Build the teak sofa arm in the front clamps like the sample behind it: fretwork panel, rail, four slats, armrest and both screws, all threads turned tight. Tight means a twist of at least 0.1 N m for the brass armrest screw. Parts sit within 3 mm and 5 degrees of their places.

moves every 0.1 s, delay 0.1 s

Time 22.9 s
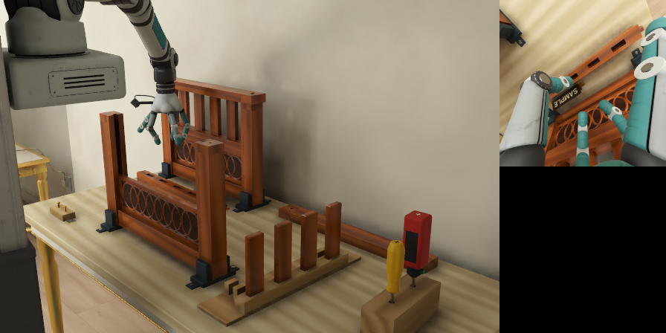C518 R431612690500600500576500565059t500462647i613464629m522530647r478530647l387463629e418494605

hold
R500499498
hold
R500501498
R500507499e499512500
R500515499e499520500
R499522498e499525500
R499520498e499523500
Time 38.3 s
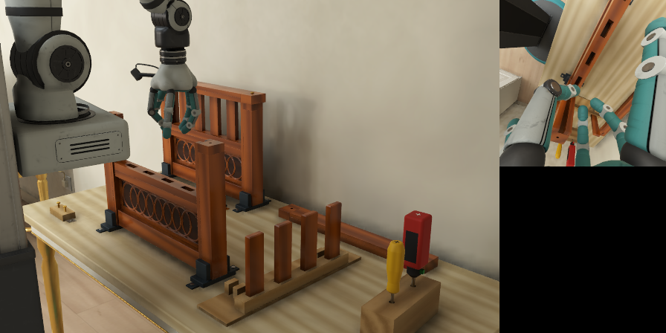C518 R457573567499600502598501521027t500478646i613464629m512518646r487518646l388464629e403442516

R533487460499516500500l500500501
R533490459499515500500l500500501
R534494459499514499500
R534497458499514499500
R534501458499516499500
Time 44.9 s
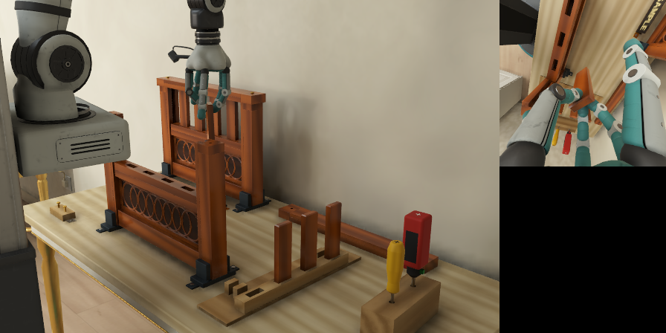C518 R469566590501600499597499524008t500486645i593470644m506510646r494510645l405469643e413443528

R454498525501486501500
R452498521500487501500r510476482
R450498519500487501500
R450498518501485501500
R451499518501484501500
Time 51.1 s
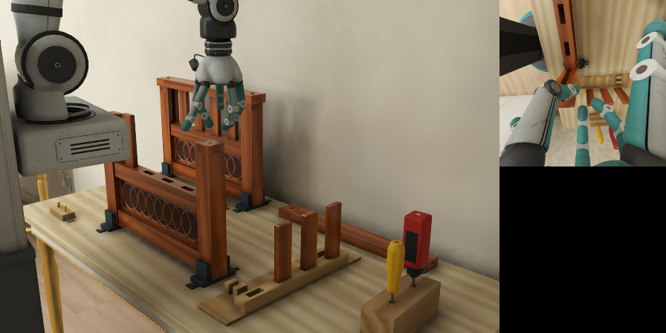C518 R484570556499600500594501466028t500478647i612464630m513518647r487518646l390465632e415442522

R533508472500518499500
R530510474500519499500
R527512476499519499500
R524515478499518499500
R523519480500516499500
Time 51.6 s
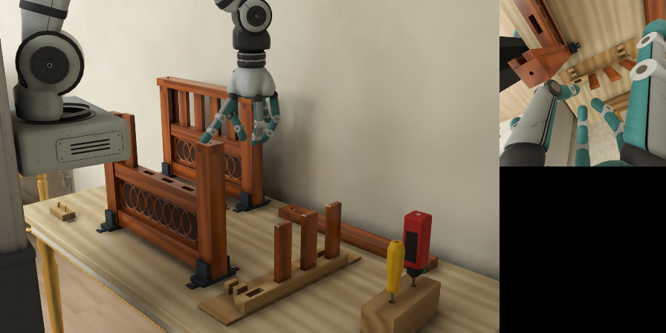C518 R501576542500600500576500435028t500478647i612464630m513518647r487518646l390465632e429445523

R523528479500510499500
R524538478
R521545481
R514549487
R507546492
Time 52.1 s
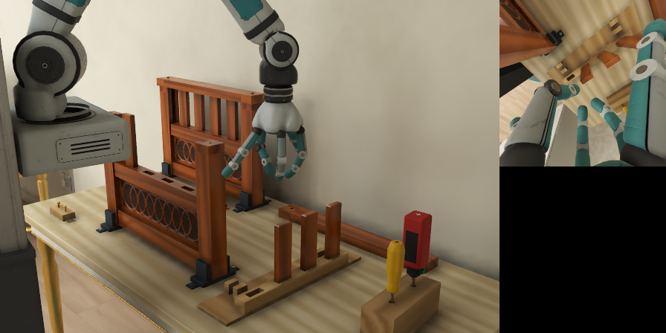C518 R514595531500600500567500426028t500478647i612464630m513518647r487518646l390465632e452456523

R503540496
R500529499
R499519500
R499508500
R499502500500500500500
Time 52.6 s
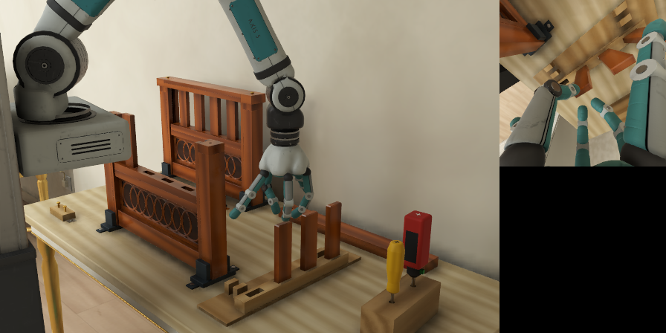C518 R515613530500600500567500426028t500478647i612464630m513518647r487518646l390465632e462463524

hold
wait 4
R498499500
hold
hold
hold
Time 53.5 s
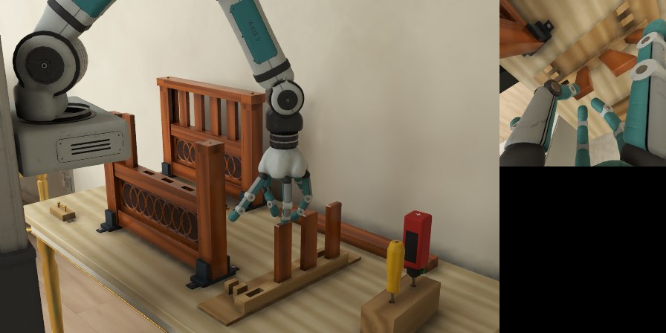C518 R515613530500600500567500426028t500478647i612464630m513518647r487518646l390465632e462463524

R499507499
R499515499t500502500i501499499m499498500r501499500l497499497
R499517499t500506500m497495500r503496500
R499513500
R499507500t500506500i501500499m497495500r503496500
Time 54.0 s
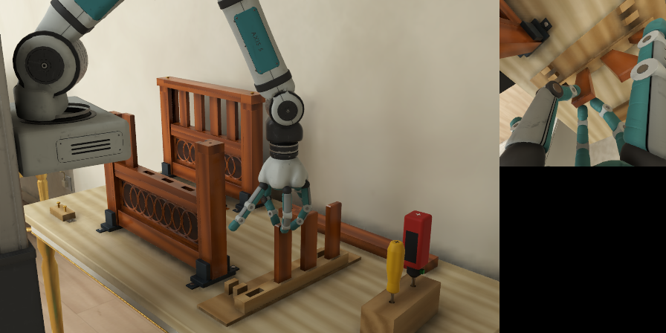C518 R515620530500600500567500426021t500483647i612463630m511515647r489515647l390465632e467467524

Rt500506500m496495500r503496500
Rt500506500m496495500r503496500
Rt500501499m499499499r502498500
R499500499t500513492i500500499m493490493r507491494l498499498
Rt500524482i498501502m487481484r512482485l501500501
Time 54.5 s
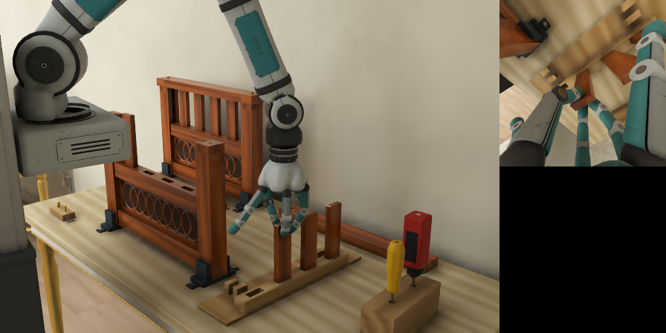C518 R515620530500600500567500426013t500486647i611464631m508512647r491513647l390465632e467468524

Rt500532474i495502504m483475478r516476479l504501503
Rt500531475i494502505m485476479l506502505
Rt500530476i494502505m486476480r513478481l507502505
Ri494502505r513477481l506502505
R499497500l506502504
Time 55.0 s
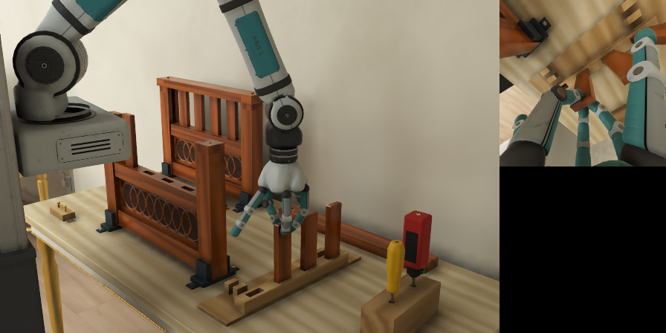C518 R515620530500600500567500426009t500488646i603467638m507512646r493512645l398467638e467468524

R499488500l506502504
R499476500r512477482l503501502
R499462500500496500500m487475481l504501502
R498452501500491500500
R497449503500487500500
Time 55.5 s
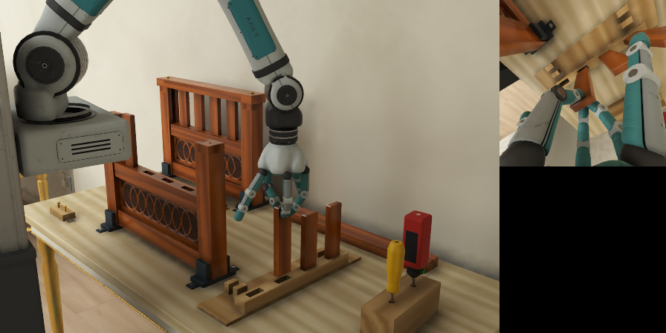C518 R515605530500600500572500431009t500488646i600468640m507511646r493512645l404469642e456459523

R495451506500484500500l503501502
R493456510500482500500m488475480l504501502
R490460515500481501500
R486464522500482501500r511476481l502501501
R482467529500482500500
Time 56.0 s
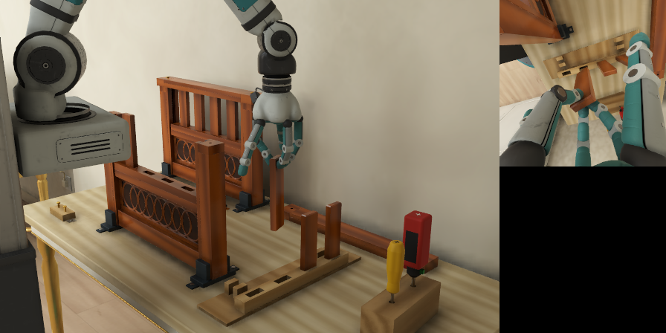C518 R510581538500600500591500458009t500488646i600468640m507511646r493511645l409470644e437448524

R477473536500482500500r511476482l501501500
R474481540500483501500
R471488542500483501500
R469491542501483500500m489474481l501500500
R465492539501484500500
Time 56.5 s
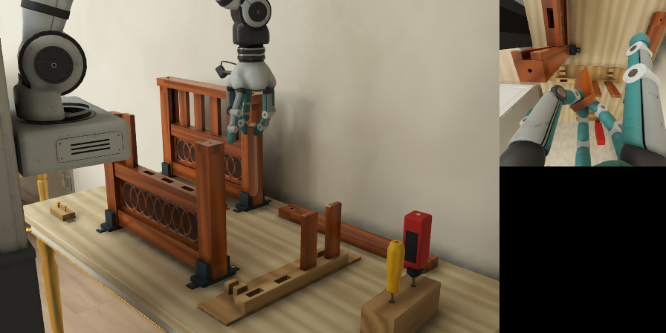C518 R495572560501600499600499491009t500488646i600468640m507511646r493511645l410471645e424444526

R462493536501484501500
R459493534501483501500m489474480r510476481
R458493531501483500500
R456494528500483500500
R454494526500483501500
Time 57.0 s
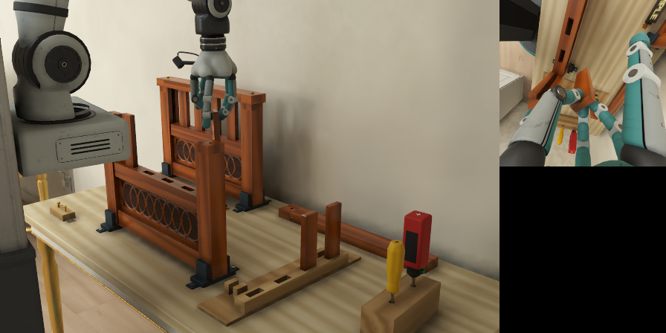C518 R472568578501600499597499523009t500488646i600468640m507511646r493511645l411471645e413442525

R452493523501483501500m490474480r509476482
R452494521501483501500
R454495519501482501500
R457496517500482501500
R462496516500483501500
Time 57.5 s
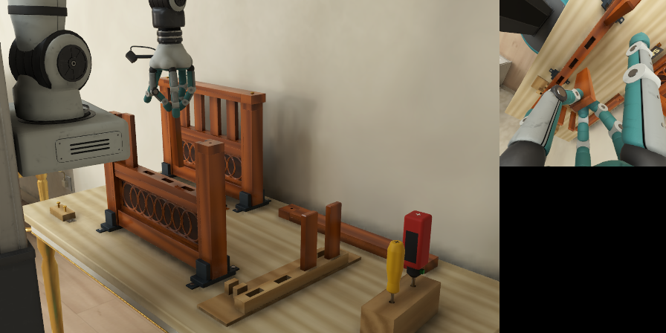C518 R446565590501600499584499554009t500488646i600468640m507511646r493511645l411471645e406442519

R466498514501485501500
R470502512501490501500
R475505510500495501500m491474481r508476483
R486510506500498501500
R496512501
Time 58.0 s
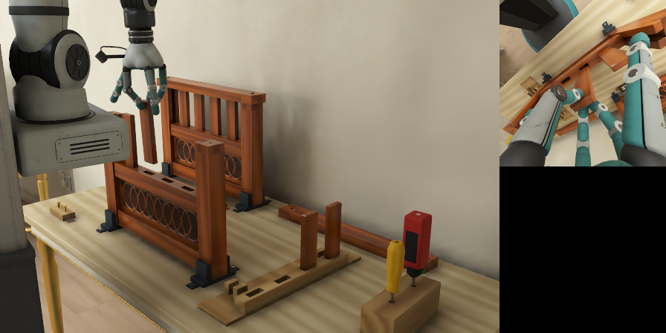C518 R432567596501600500574500567009t500488646i600468640m507511646r493511645l411471645e406442521

R500508498
R501502499
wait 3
Rm492473481r507475483
hold
R501499498
hold
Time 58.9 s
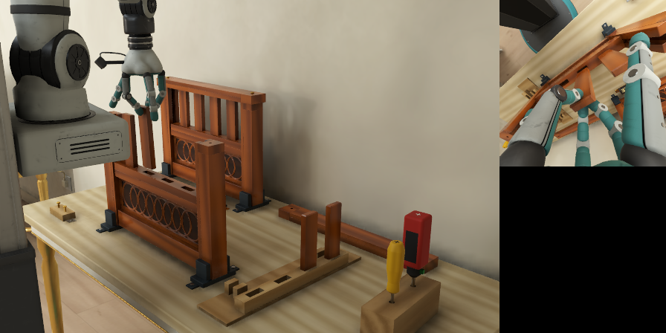C518 R432570596500600500574500567009t500488646i600468640m507511646r493511645l411471645e406442522

hold
hold
R501504499500500501500
R502509499500501502500m493473482r506476484
R502512499
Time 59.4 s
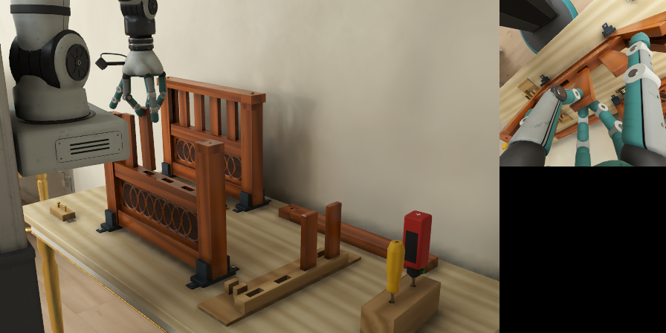C518 R432572596499600500575501567009t500488646i600468640m507511646r493511645l411471645e407442524

R502512499
R500512498
R500510498500500500500
R500506498
hold
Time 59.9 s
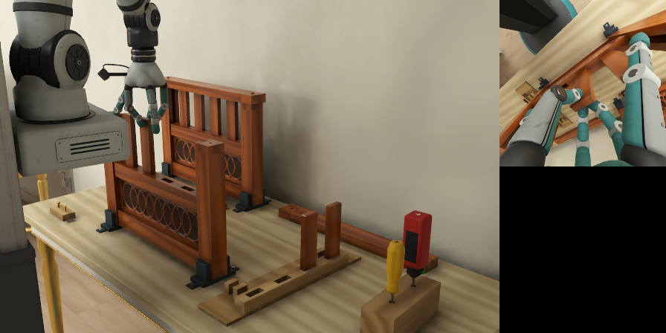C518 R432578596498600499575502567009t500488646i600468640m507511646r493511645l411471645e409443529

R500499499
hold
Rm494473482r505475484
hold
Rt500524483m492480487r507483489
Rt500509495m498492496r501493496
R500498499t500499500m501500500r500501500
Rm501500500
Rm501501500r499500500
Rt500500499r499500499
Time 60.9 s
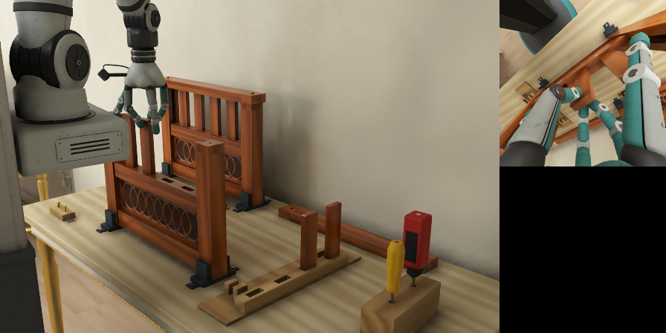C518 R432577596498600499575502567014t500485647i600468640m508512647r492513646l411471645e409442529

Rt500498499m502502499r498502499
Rt500493499i504499497m505505499r495505500l492497496
Rt500492500i506498495m505505500r494506501l485495491
Rt500495501i509497492m503504501r496504502
R501497499i509497492r499501501l487496491
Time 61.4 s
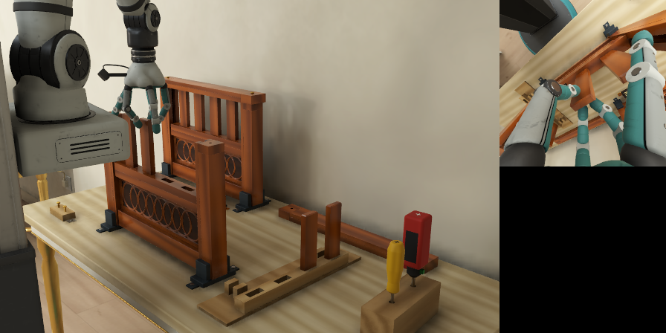C518 R432577596498600499575502567028t500478646i605466636m513517646r487518646l400467638e409442529

R501489499i508497493l491497493
R504482497l493498495
R518484488500501500500l494498496
R534491480500503500500l496499497
R538497479500509500500
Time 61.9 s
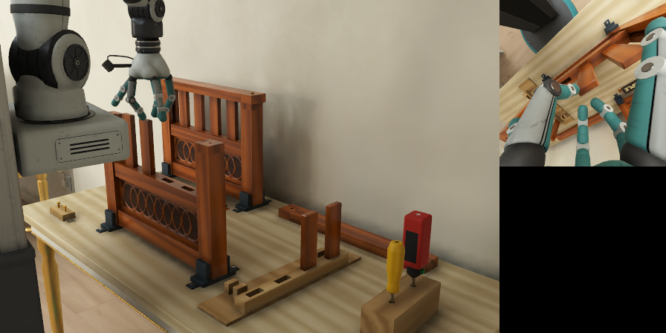C518 R440571592498600500576502565028t500478647i613463629m513518647r488517646l388464630e407442523

R534500481500514500500
R532501482499516500500l499499498
R534500481499517499500l498499498
R537500479500518499500
R540501477500518499500
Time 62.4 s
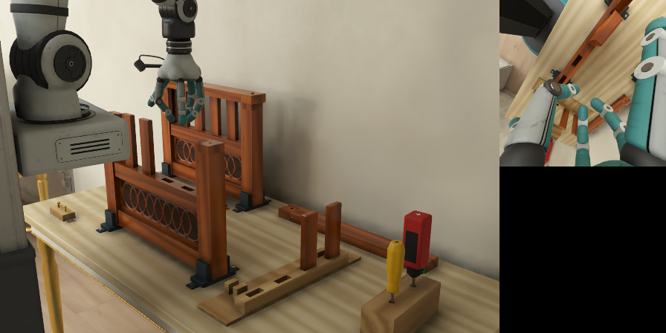C518 R460571582498600500592502539028t500478647i613463629m513518647r488517646l389464631e410442524

R543502475499517499500
R545502475499517499500
R545503474500516499500
R546502474500516499500
R546503474499516499500
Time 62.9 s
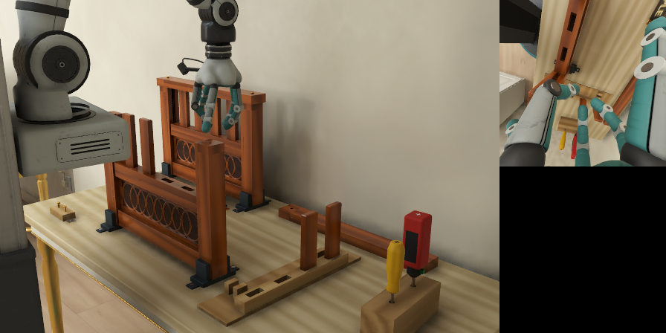C518 R484573569498600501600502508028t500478647i613463629m513518647r488517646l387463629e420444527

R545504474499517499500
R544506475500517499500
R542508477500517499500
R539511478499518499500
R535513480499518499500
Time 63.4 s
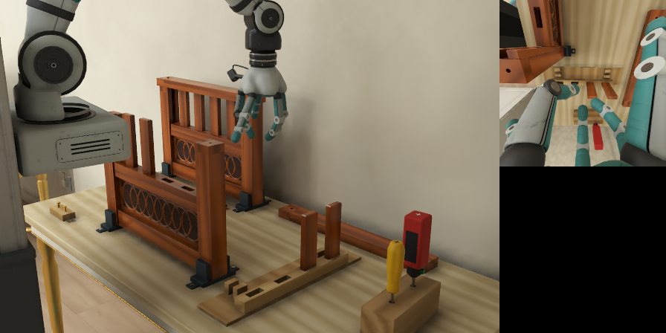C518 R508577556498600501597502475028t500478647i613463629m513518647r488517646l387463629e436448529

R531516482500517499500
R529519483500517499500
R529525483499517499500
R528532484499518499500
R523539487500518499500
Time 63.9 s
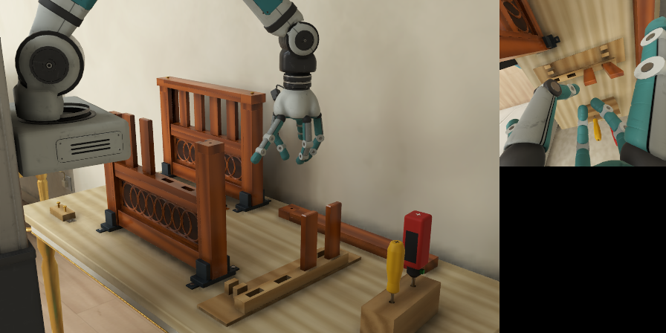C518 R525590547499600500583501444028t500478647i613463629m513518647r488517646l387463629e454458529

R517543490500517499500
R509541494500514499500
R503535497500511499500
R500526498500506499500
R499517499500502499500
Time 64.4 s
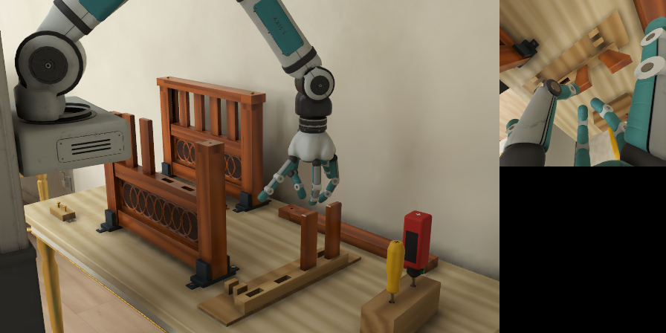C518 R531611544499600500567501426028t500478647i613463629m513518647r488517646l387463629e468470530

R499507500
R499501500
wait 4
R499499500
hold
R499499500
hold
hold
R499507499
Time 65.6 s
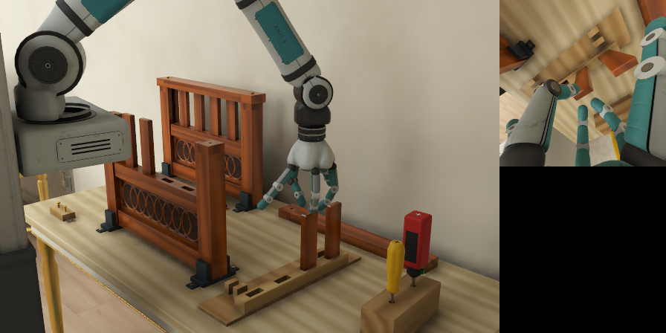C518 R531613544500600500567500426028t500478647i613463629m513518647r488517646l387463629e469471531

R499515499t500502500m499498500r501499500
R499517499t500506500m497496500r502496500
R499514500
R499507500t500506500m497496500r503496500
R499502499t500506500m497496500r503496500
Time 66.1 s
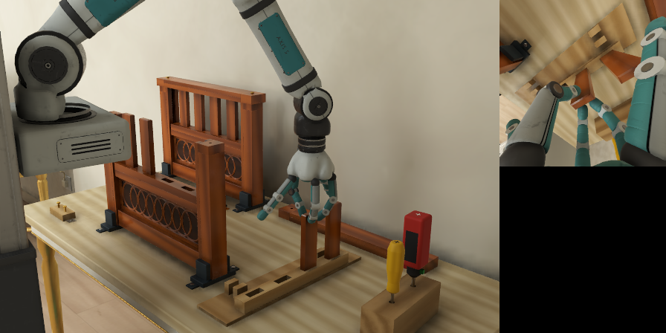C518 R531620544500600500567500426020t500483647i613463629m510515647r489515647l387463629e472475532

R499499499t500506500m497496500r503496500
Rt500501500m497495500r503496500
Rt500512492i498501502m494491493r506491493l502501502
Rt500524482i494502505m488482485r512483485l504502504
Rt500533473m484477478r516477479l507503506
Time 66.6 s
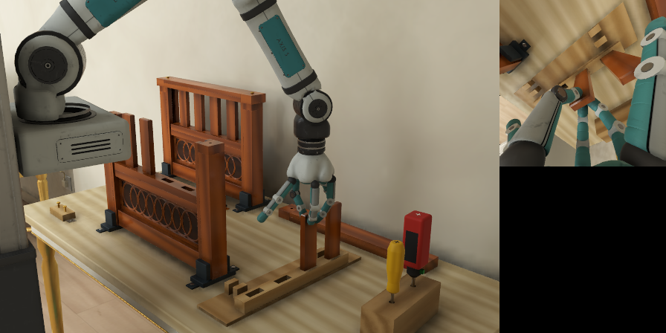C518 R530620544500600500567500426011t500486647i612464630m507511647r492511646l388463630e472475532

Rt500531475i494502505m485477480r514478481l507502506
Rt500530476i494502505m486477481l506502505
Rt500529477i494502505m487477481l506502505
R500497499i494502504l506502505
R500488500i494502504r513477482l506502504
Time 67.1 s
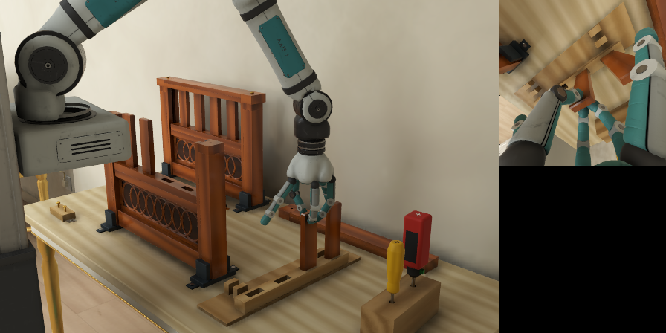C518 R531620544500600500567500426009t500488646i603467637m506511645r493511645l396466637e472475532

R499477500i494502504l503501502
R498464500500496500500i493502504
R497455500500491500500i493502504l503501502
R493452502500486500500
R489455504500483500500i496501502m488476481r512477482
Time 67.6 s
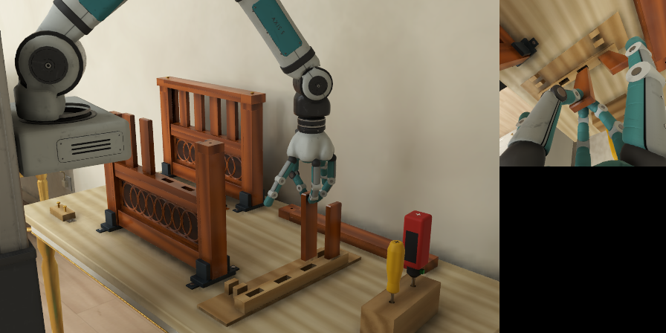C518 R530603545500600500574500433009t500488646i594470643m506511645r493511645l402468641e461463530

R484458507500482500500
R479462509500482500500
R475468510500482501500i498501501
R472473511500482501500
R471477512500482500500
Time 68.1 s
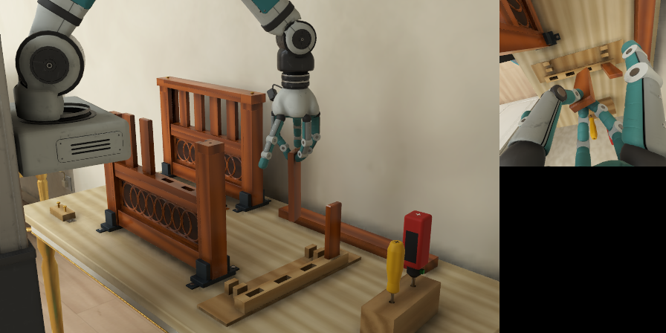C518 R519583549500600500592500462009t500488646i590470645m506511645r493511645l404469642e444452528

R470480512500482500500
R468483514500482501500m489476481r511476482
R465485515500482501500
R462486516500483500500
R459487516500483500500
